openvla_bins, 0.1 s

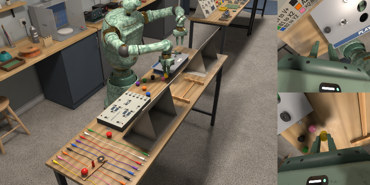R 201 -148 1864, 5 83 56, 67 38 -63, 23. L 350 -421 2191, 4 83 56, -98 15 -14, 30. Base. Camera 1035, -5 -83 -56

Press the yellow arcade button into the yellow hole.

135 114 144 128 128 128 0 128 128 129 128 128 128 70 128 128 128
